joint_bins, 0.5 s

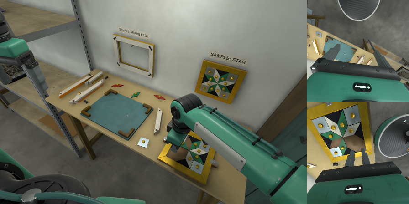R joints 62 84 -75 127 80 -82 -25, 409 -411 807, 0 0 -100, -93 38 0, 22. L joints 112 27 -81 126 -63 94 -79, 356 49 1059, 0 0 -100, 0 100 0, 110. Torso joints 537. Camera 83 -368 1325, 72 12 -68, 20 -98 4

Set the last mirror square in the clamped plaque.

137 74 125 134 116 104 204 50 128 128 128 128 128 128 128 255 128
